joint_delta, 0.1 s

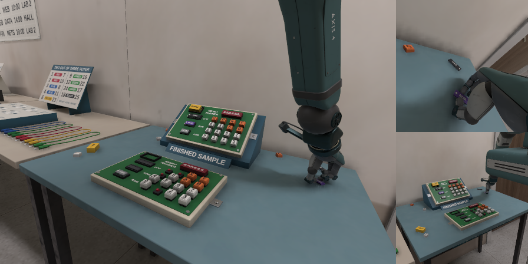R joints 28 88 64 -10 13, 651 -289 -1, 9 11 -99, 78 -62 0, 5, tips 18 31 107, 18 59 108, 6 43 74. Torso joints 842. Base. Camera 63 -249 272, 82 50 -29, 53 -85 5

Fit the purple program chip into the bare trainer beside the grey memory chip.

R500500500500500499t500500499i500499499m500500500 B500500500
